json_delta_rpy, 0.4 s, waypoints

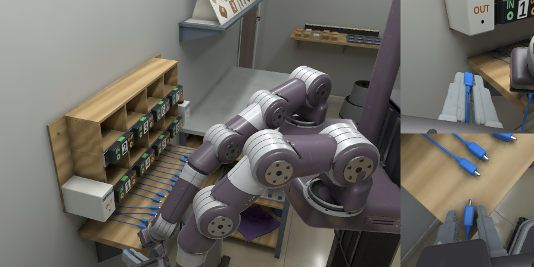R 524 -15 18, 32 -48 -82, -83 -56 0, 28. L 551 123 97, 76 -63 -14, -64 -71 -30, 12. Base. Camera 325 837 902, 4 -87 -48, -100 -7 3

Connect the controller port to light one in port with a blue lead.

{"right": {"position": {"x": 0.5, "y": -1.1, "z": -3.0}, "rotation": {"roll": -0.1, "pitch": 0.6, "yaw": 0.0}, "grip": 0.00}, "left": {"position": {"x": 1.1, "y": -0.2, "z": -0.5}, "rotation": {"roll": 0.0, "pitch": 0.1, "yaw": 0.0}, "grip": 0.00}, "base": {"forward": 0.0, "left": -0.1, "turn_left": 0.0}}
